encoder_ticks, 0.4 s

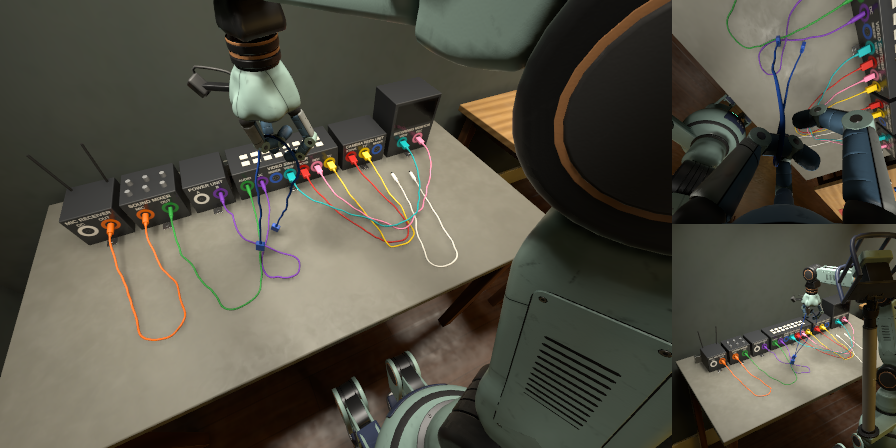R joints -18 2 83 -4 84 79, 416 122 300, 0 0 -100, 49 -87 0, 29, tips 0 28 103, 16 9 132, -17 9 133. Torso joints 166. Base. Camera 48 180 589, 56 -25 -79, -41 -91 0
1842,2075,2988,2007,3006,2947,29,0,28,103,16,9,132,-17,9,133,166,0,0,2048

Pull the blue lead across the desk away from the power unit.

1858,2108,2834,2010,3128,2925,29,0,29,102,17,9,133,-17,9,133,166,0,0,2048
